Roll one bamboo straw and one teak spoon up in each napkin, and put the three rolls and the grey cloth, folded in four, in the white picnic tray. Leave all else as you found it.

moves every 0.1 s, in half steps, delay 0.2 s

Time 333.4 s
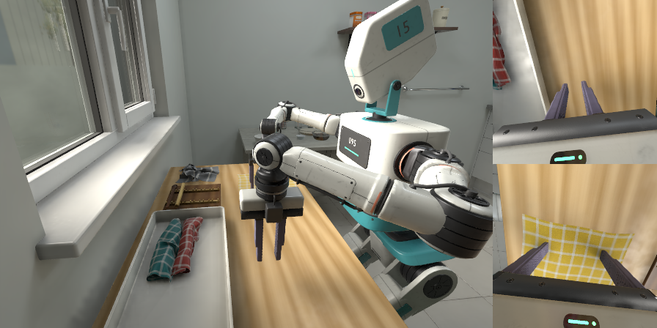C520 R522622497500600500400500490125e548551569 L512606376499600509600501509032e576555334

R508504438
R508504438
R508504438
R508504440
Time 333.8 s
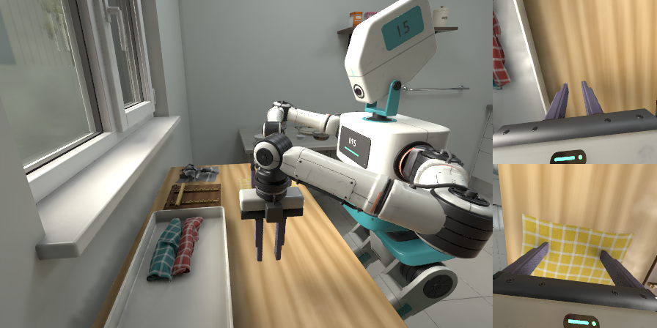C520 R524622484500600501401500489125e540549558 L512606376499600509600501509032e576555334

R508504440
R508504438
R508504438e483494442
R510504439
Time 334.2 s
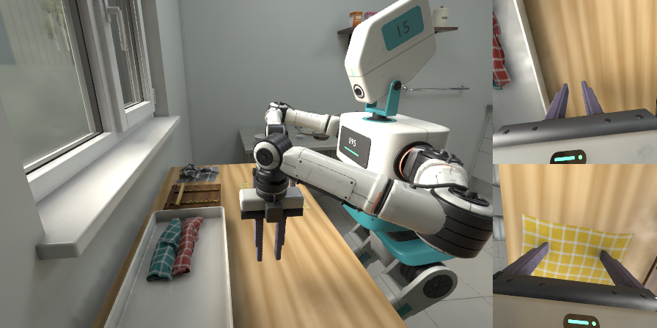C520 R525622471500600501401500489125e535549547 L512606376499600509600501509032e576555334

R508504438498498500500
R508504438
R508504438
R508504438
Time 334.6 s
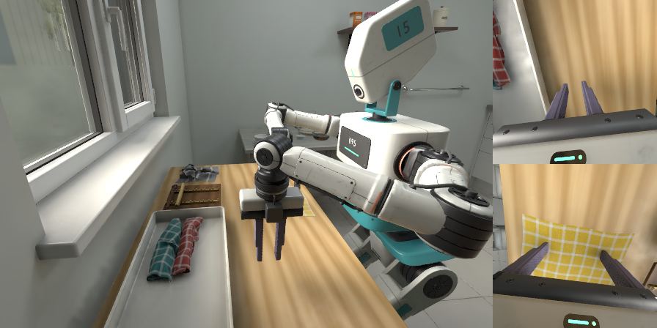C520 R526622458500600500401500489125e532548534 L512606376499600509600501509032e576556334

R508504438
R508504440
R507504446
R508504457500498500500
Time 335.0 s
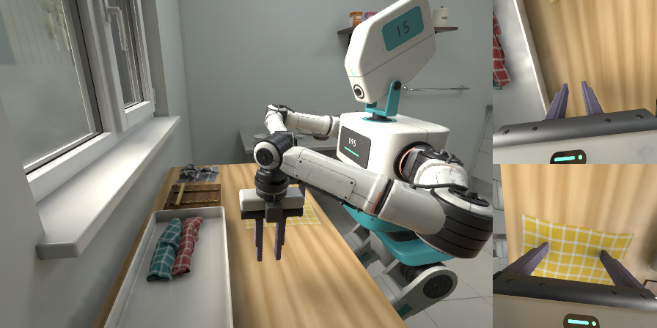C520 R528622445500600500401500489125e530548521 L512606376499600509600501509032e576555334

R507504467
R504504476
R501504486
hold
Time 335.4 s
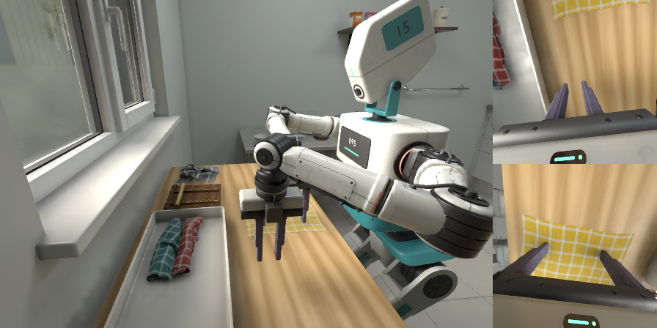C520 R529622437500600501401500488125e531549512 L512606376499600509600501509032e576555334

hold
hold
R500496500
R500488500
R500478502
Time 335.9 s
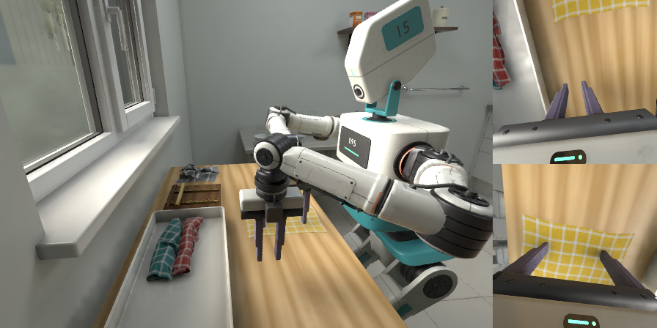C520 R529622436500600501401500488125e531549510 L512606376499600509600501509032e576556334

R500474502500500500497
R498472504
R493472507500500502500
R483472512500500504500
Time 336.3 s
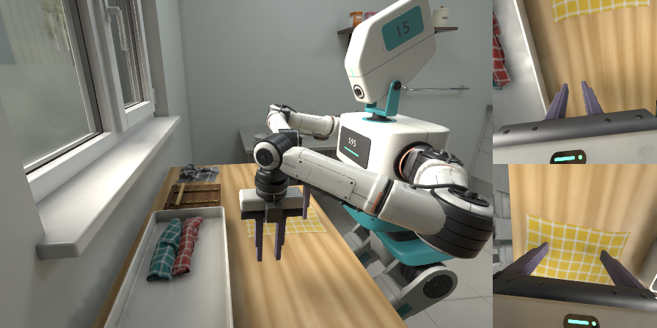C520 R529617436500600500401500488125e531547511 L512606376499600509600501509032e576556334

R474472518499502506496
R466476523499502506500
R462482525499500506496
R455486528499500508500
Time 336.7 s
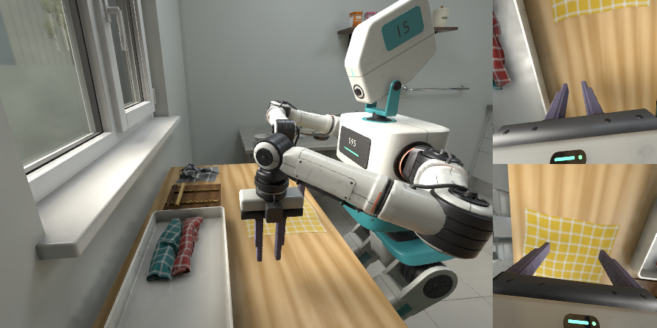C520 R525611439497600500401497489118e532543514 L512606376499600509600501509032e576556334

R447488531499500510496
R438492536499500512500
R432492540499502512496
R424492543499502514500
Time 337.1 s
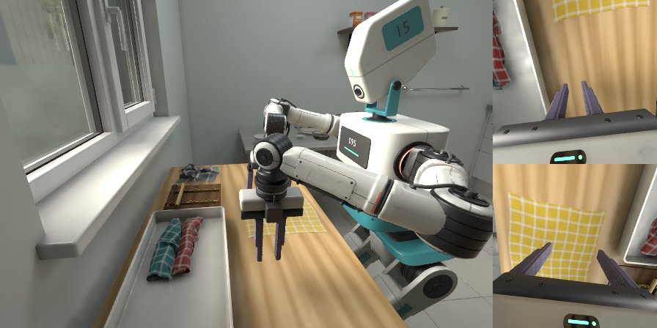C520 R516608445491600499401491489110e532542520 L512606376499600509600501509032e576556334

R418492545499500514496e503494530
R413494546499500514500
R411494548499502516496
R411496548499502516500
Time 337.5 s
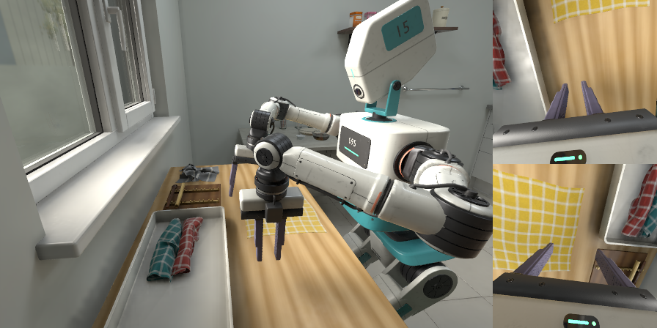C520 R497606456480598498403480489102e532541528 L511606376499600509600501509032e576555334

R411496546499500516496
R412496544499500514500
R416496542499500514496
R420496539499502514500
